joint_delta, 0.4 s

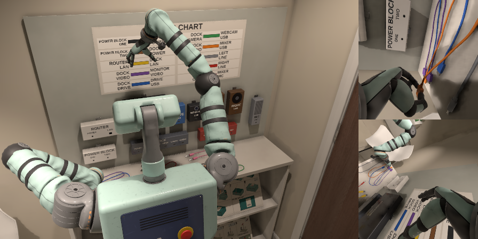R joints 142 43 -68 48 145 -118 -1, 535 -81 606, 44 -29 -85, 27 94 -19, 81, tips 13 -10 103, 18 89 104, 3 90 105. L joints 99 60 -117 125 65 -107 129, 483 277 53, 8 56 -82, -99 -1 -10, 5, tips 14 -27 91, 15 -51 91, 6 -38 52. Torso joints 199. Base. Camera -519 131 921, 83 -29 -48, -33 -94 1

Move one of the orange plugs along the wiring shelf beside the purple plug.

R502499500497501498500500t500500500i500500500 L452506468457405560490495t502484491i504515490m500500500 T499
